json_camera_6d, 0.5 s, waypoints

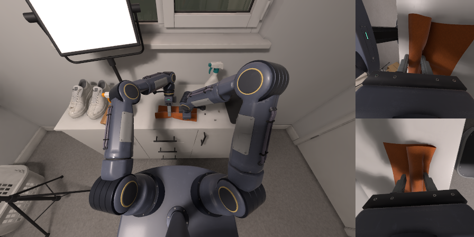R 52 -26 784, 1 27 96, 0 96 -27, 46. L -53 -33 781, 1 92 38, 0 -38 92, 31. Base. Head 0 56. Camera 664, 0 -56 -83
{"right": {"position": [0.052, -0.026, 0.784], "rotation": [1.000, -0.005, -0.006, 0.003, 0.963, -0.270], "gripper": 0.046}, "left": {"position": [-0.053, -0.033, 0.781], "rotation": [-1.000, 0.011, 0.004, 0.000, -0.382, 0.924], "gripper": 0.031}, "base": [0.000, 0.000, 0.000], "head": [0.000, 0.979]}

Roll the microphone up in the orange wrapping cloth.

{"right": {"position": [0.051, -0.025, 0.783], "rotation": [1.000, 0.001, 0.003, 0.000, 0.985, -0.172], "gripper": 0.027}, "left": {"position": [-0.053, -0.033, 0.780], "rotation": [-1.000, -0.001, -0.001, 0.000, -0.276, 0.961], "gripper": 0.046}, "base": [0.000, 0.000, 0.000], "head": [0.003, 0.976]}
